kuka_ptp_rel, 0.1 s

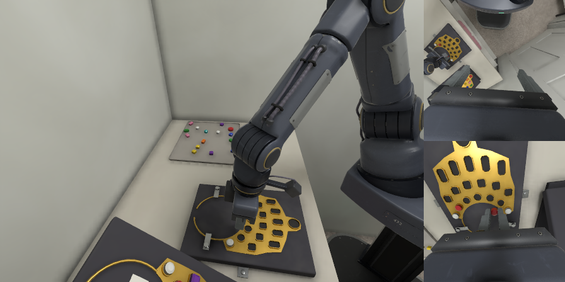R joints -5 34 -22 97 -16 43 49, 488 -325 70, 6 -8 -100, 77 63 0, 16. L joints -42 24 5 55 -17 115 42, 376 31 467, 0 0 -100, 0 100 0, 110. Torso joints 505. Base. Camera 722 -117 518, -50 -65 -57, -77 64 -5

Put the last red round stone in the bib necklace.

R: PTP_REL {A1 -0.38, A2 0.65, A3 0.07, A4 -0.33, A5 0.08, A6 -0.09, A7 0.55}
R: GRIP(0.3)
